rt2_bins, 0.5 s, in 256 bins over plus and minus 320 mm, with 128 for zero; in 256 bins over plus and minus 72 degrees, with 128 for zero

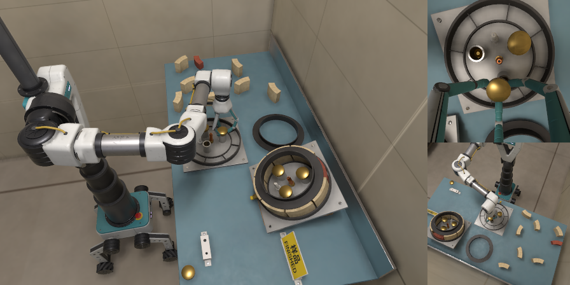R 600 52 100, -1 0 -100, 69 72 -1, 43, tips 0 -28 199, 23 14 199, -25 15 199. Base. Camera 448 -791 1086, 8 62 -78, 98 -17 -4

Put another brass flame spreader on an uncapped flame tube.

0 128 130 126 128 128 128 214 128 128 128 128 128 128 128 128 128 128 128 128
